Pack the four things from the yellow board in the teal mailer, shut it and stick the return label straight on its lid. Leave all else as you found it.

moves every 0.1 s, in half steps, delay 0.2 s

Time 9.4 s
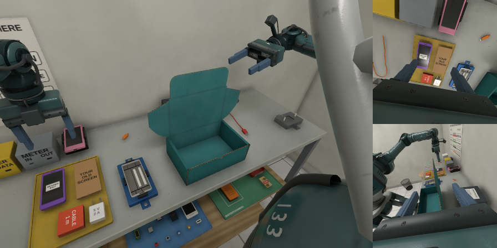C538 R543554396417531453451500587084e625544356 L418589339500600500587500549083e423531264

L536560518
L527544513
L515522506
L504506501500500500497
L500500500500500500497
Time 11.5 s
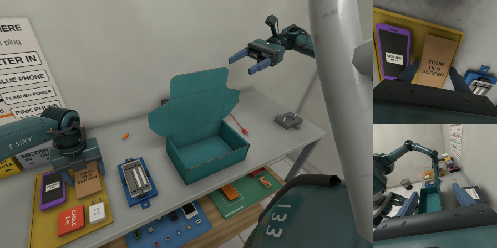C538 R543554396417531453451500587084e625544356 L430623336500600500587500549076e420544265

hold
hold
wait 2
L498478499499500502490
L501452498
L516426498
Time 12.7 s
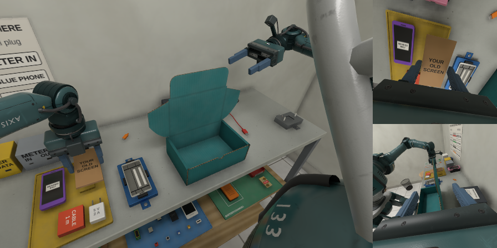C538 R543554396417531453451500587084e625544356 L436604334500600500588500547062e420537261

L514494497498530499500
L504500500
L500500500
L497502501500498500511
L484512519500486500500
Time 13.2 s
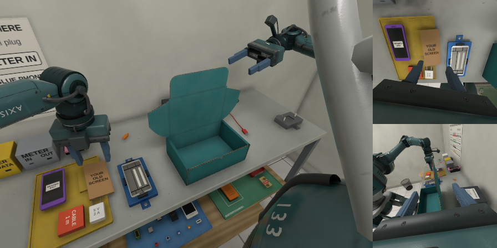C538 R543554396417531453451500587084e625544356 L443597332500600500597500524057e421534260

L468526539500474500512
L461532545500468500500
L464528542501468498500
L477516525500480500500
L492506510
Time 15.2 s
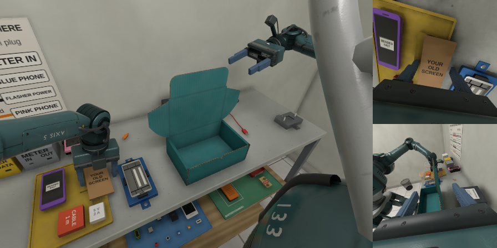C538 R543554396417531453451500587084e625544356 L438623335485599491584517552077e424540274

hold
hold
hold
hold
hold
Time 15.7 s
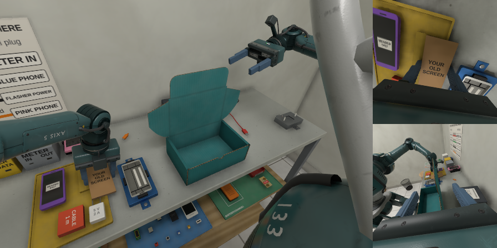C538 R543554396417531453451500587084e625544356 L439623336486599492584516551063e424540274

L497504497499500502490
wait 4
L496480499
L499454497
L513426494
L528412489
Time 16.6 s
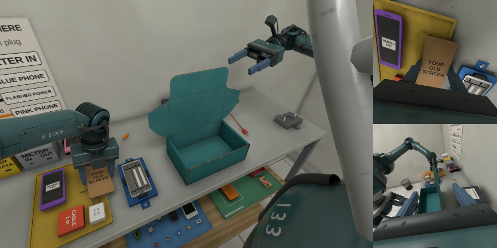C538 R543554396417531453451500587084e625544356 L438622335485599491584517552063e424540273

L540414486498506499500
L545426483499516497500
L537452487498534495500
L526476493498552495500e500488489
L522488494498558493500
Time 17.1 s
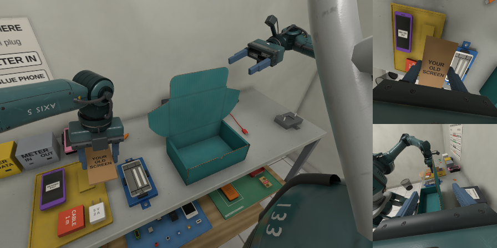C538 R543554396417531453451500587084e625544356 L447599332485599493589516543063e425531268

L522490494497558492500
L524494492497558492500
L526496493498560493500
L526498493498560493500
L528500494498560493500
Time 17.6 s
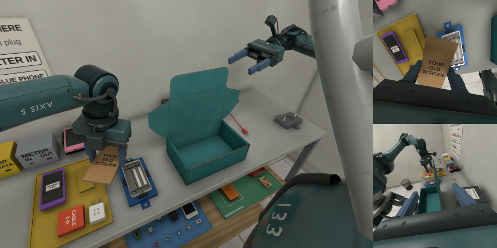C538 R543554396417531453451500587084e625544356 L454596329490599497599510489063e424531266

L530502495498560493500e500502500
L531500497498558495500e502500505
L532500500498560495500e503502510
L535500503498560493500e504502512
L542500508498554493500
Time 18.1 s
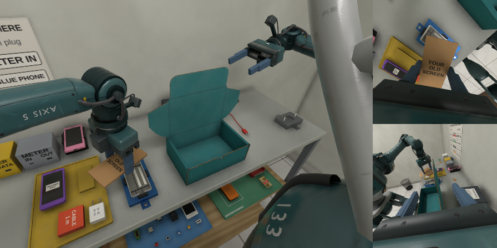C538 R543554396417531453451500587084e625544356 L462596328495600500577504437063e423532265

L552500516498544495500
L575500534499526497500
L597500549
L603498560
L601500565e574486589
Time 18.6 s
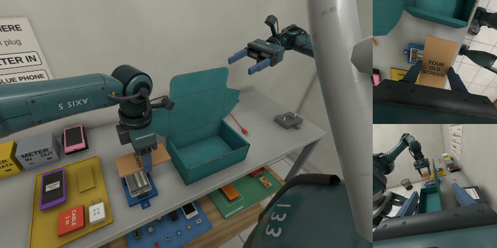C538 R543554396417531453451500587084e625544356 L478596333500600500548500412063e427532275

L598500567e581490583
L597500566e584500576
L598500567e591506570
L595498565e594508563
L581498556
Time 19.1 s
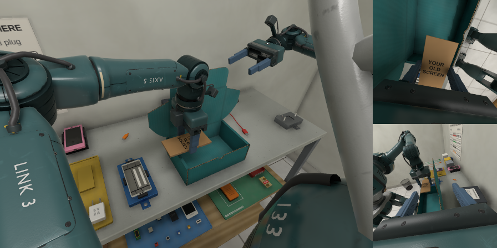C538 R543554396417531453451500587084e625544356 L506596351500600499548499412063e449529299

L562500544
L533500526
hold
hold
hold
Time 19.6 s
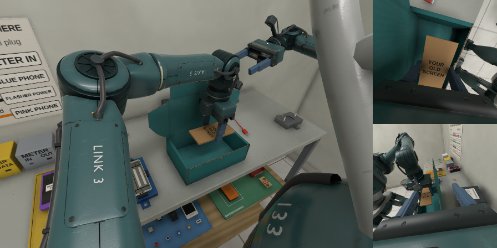C538 R543554396417531453451500587084e625543356 L524596362500600500548500412063e469532310

L500500500
hold
L499516502
L498544506
L498572506
L497588503
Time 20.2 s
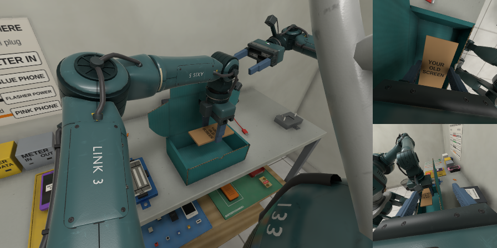C538 R543554396417531453451500587084e625543356 L523598362500600500548500412063e469533310

L497586501
L499574502
L500558500
L500544500
L500526500
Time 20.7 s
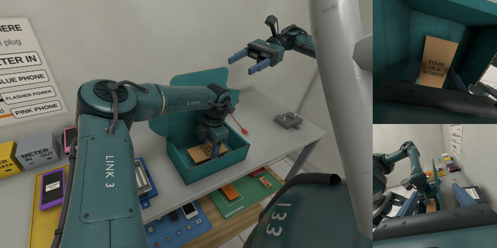C538 R543554396417531453451500587084e625543356 L523620363500600500548500412063e469544313

L500512500
hold
hold
L500504500502502501510
L500498500
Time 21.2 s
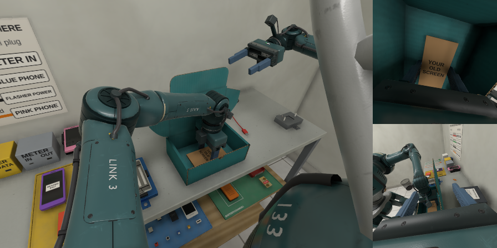C538 R543554396417531453451500587084e625543356 L523624363501600500548499412063e469547314

L501474496
L501444496
L501424498
L499416497e497448486
L490408487
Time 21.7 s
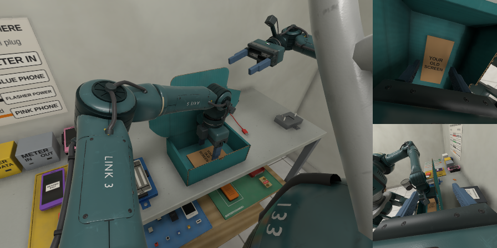C538 R543554396417531453451500587084e625544356 L523616362500600500547500412073e469544313

L478404474
L447434455
L418470442
L404492439
L400502437
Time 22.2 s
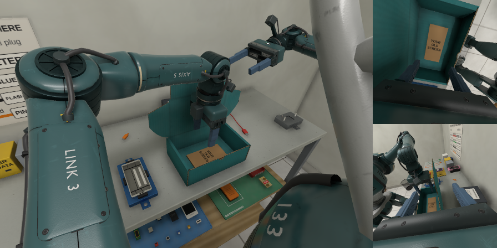C538 R543554396417531453451500587084e625544356 L514595355500600501547501412073e461530306

L399504435
L401504435497498501500e423502418
L397506438e427506411
L398506443e436512411
L395508450497498501500
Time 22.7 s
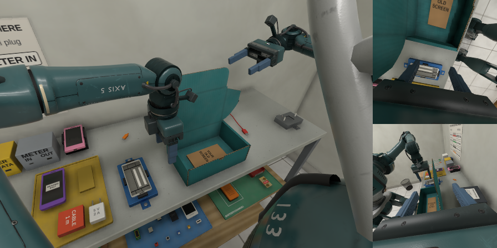C538 R543554396417531453451500587084e625544356 L487594338500600501548501412073e436529286

L399508462497492501500
L408508477500472500500
L420508486500450500500
L425508494500440500500
L425508499500440500500e490508470
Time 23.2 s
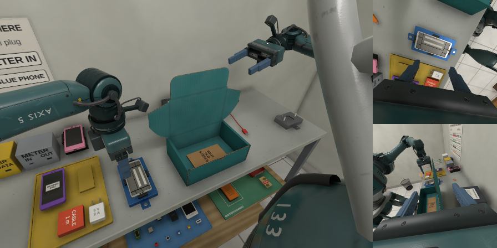C538 R543554396417531453451500587084e625544356 L460596328501600501561500421073e422535264

L424510502498442499500e494504478
L424510507499440502500
L423510511499440502500
L421510510500442500500
L422510508500442500500
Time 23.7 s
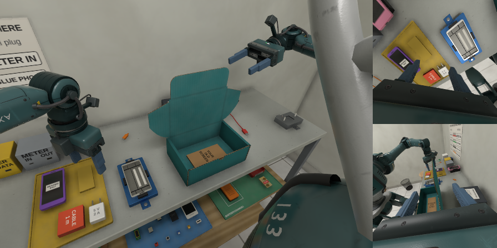C538 R543554396417531453451500587084e625544356 L439599329500600500594500467073e419537256

L424510509502440501500
L423510511502440501500
L424512509499442502500e503500510
L432510510499448502500e504498517
L441506509502456501500e502502516
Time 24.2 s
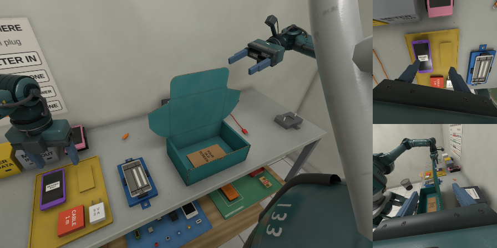C538 R543554396417531454451500587084e625544356 L417602332501600500597499523073e418540256

L466504504500474500500
hold
L500500500
hold
L501502498
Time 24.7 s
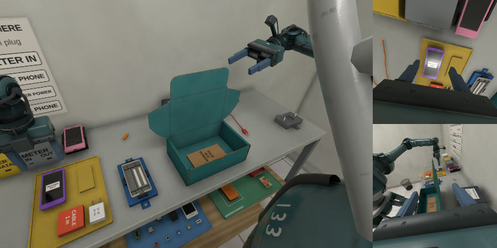C538 R543554396417531453451500587084e625544356 L407603333500600500588500548073e419540259

L506518490
L513536477
L514550471500498500500
L514556471
L512550479
L507542488
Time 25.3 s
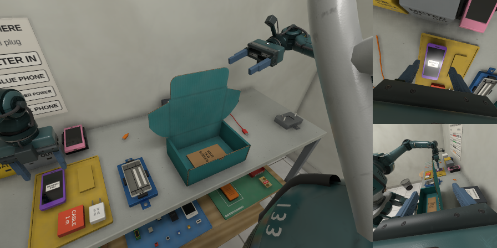C538 R543554396417531453451500587084e625544356 L409610329500600500587500549073e417543255

L504536495
L501534498
L500520500
hold
hold
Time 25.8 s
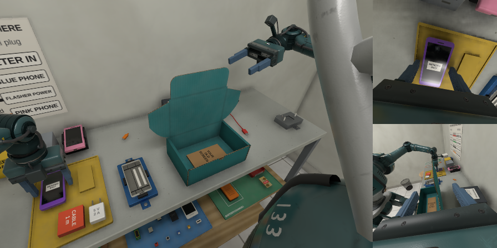C538 R543554396417531453451500587084e625544356 L411622326500600500587500549073e416547253

L500498500500500500479
hold
hold
hold
hold
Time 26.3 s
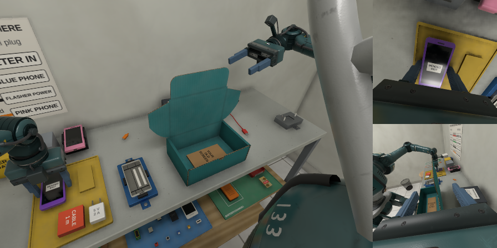C538 R543554396417531453451500587084e625544356 L411622326500600500587500549059e416547253

hold
L500476500500500500490
L503448499
L515424500e503470486
L532412502
L549416502500506500500
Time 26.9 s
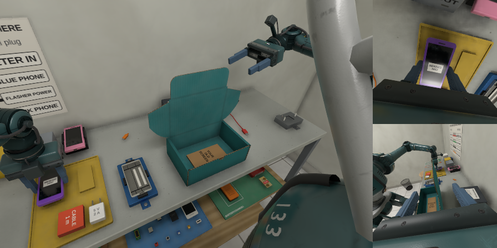C538 R543554396417531453451500587084e625544356 L412615326500600500587500549058e416546252

L560430500500516500500
L558452499500534500500
L553472502500552500500
L555486502498560499500
L558492501498562499500
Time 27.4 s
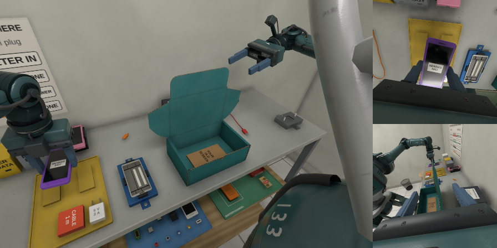C538 R543554396417531453451500587084e625544356 L425597325499600500595500531058e417539250

L560496500500560500500e505490510
L562498501500560500500e506486513
L564498501500560500500
L564500501500560500500
L561500503498560499500
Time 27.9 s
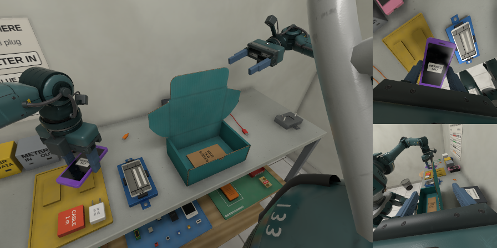C538 R543554396417531453451500587084e625544356 L442595325499600500596501473058e419536253

L562500507498560499500
L560500511501558498500
L562500511501558498500
L568498518500548500500e520482547
L576498526500534500500
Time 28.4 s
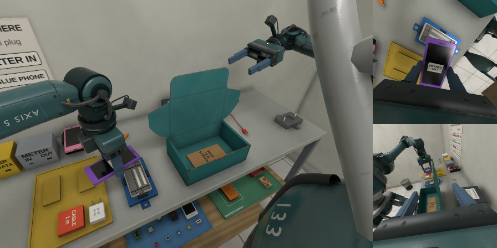C538 R543554396417531453451500587084e625544356 L459595327500600500566500425058e421535261

L590498538500520500500
L601500548
L603500560e567482593
L603500566
L600498567
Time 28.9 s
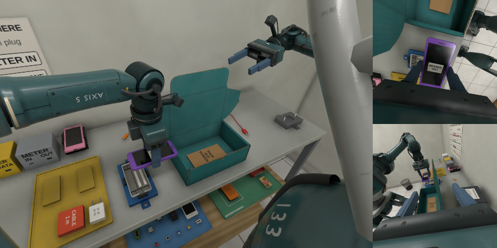C538 R543554396417531453451500587084e625544356 L484595336500600499547500412058e430531279

L598498567
L598498567
L595498565
L579500555
L562498544
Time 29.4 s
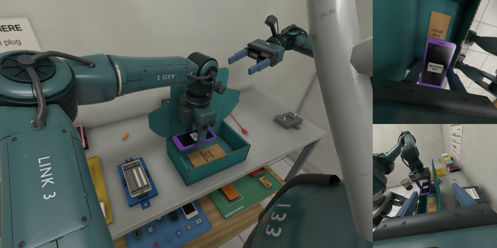C538 R543554396417531453451500587084e625544356 L512595354500600499547499412058e454530302

L533498526
hold
hold
hold
hold
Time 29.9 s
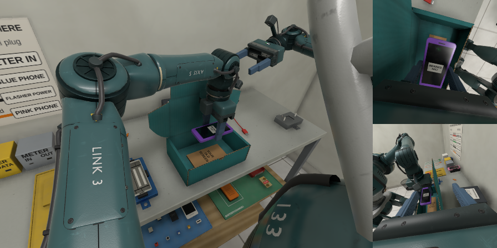C538 R543554396417531453451500587084e625544356 L523595362500600500547500412058e468533310

hold
L497526501e501504503
L497558503500498500500
L497578503
L499584502
L500576500
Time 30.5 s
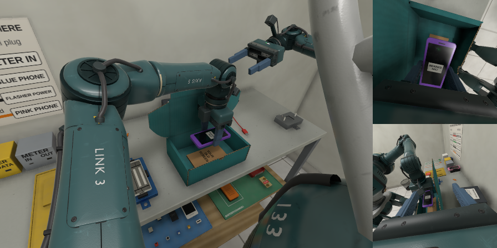C538 R543554396417531453451500587084e625544356 L523604362500600500548500412058e468534311

L500560500
L500546500
L500532500
L500518500
hold
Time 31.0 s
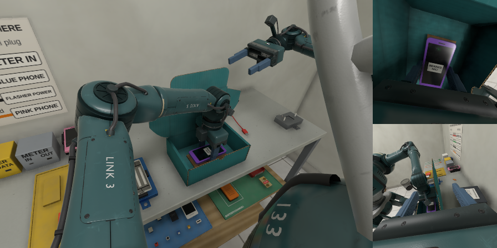C538 R543554396417531453451500587084e625544356 L523620362500600500548500412058e469544313

hold
L500502500500500500510
L500496500
L501474498
L501446498
L501426498
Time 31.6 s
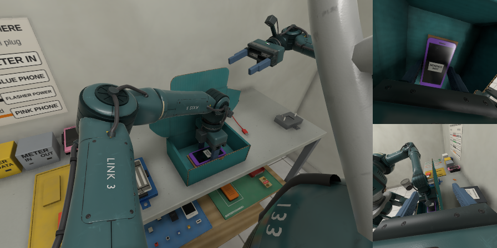C538 R543554396417531453451500587084e625544356 L522622362500600500548499412064e469545314

L498416493
L486410482
L467412468
L439444452e438456454
L416478441
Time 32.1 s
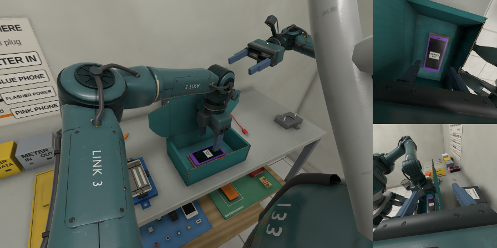C538 R543554396417531453451500587084e625544356 L521602360500600500548500412068e466535310

L405496437
L403502436
L403504436
L401506435
L401506435e430508410
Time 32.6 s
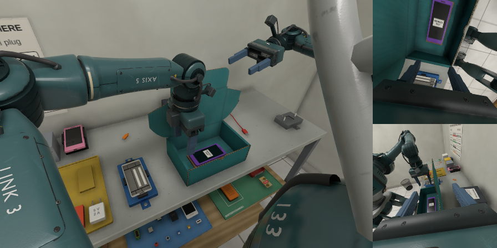C538 R543554396417531453451500587084e625544356 L499594345500600500548500412068e444529294

L403506436
L403510436
L403514436
L403518436499502502500
L405522435499504502503e469532398
